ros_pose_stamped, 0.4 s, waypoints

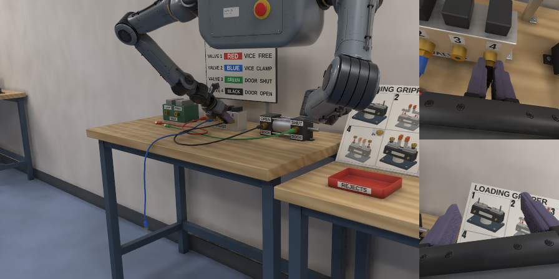R 287 -146 1065, 99 2 17, -4 -93 36, 94. L 411 436 907, 77 -9 -63, -11 -99 0, 14. Base. Camera -1044 -643 1230, 76 62 -22, 62 -78 -4
right_pose: {position: {x: 0.2874, y: -0.1464, z: 1.0646}, orientation: {x: 0.633, y: 0.125, z: 0.752, w: 0.133}}
right_gripper: {position: 0.0940}
left_pose: {position: {x: 0.4106, y: 0.4358, z: 0.9067}, orientation: {x: 0.900, y: -0.052, z: 0.432, w: 0.024}}
left_gripper: {position: 0.0141}
base: {forward: 0.0000, left: 0.0000, turn_left: 0.000}

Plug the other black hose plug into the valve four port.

right_pose: {position: {x: 0.2918, y: -0.1469, z: 1.0659}, orientation: {x: 0.632, y: 0.125, z: 0.753, w: 0.133}}
left_pose: {position: {x: 0.4073, y: 0.4363, z: 0.9073}, orientation: {x: 0.892, y: -0.051, z: 0.449, w: 0.025}}
left_gripper: {position: 0.0000}
base: {forward: 0.0006, left: -0.0001, turn_left: -0.002}
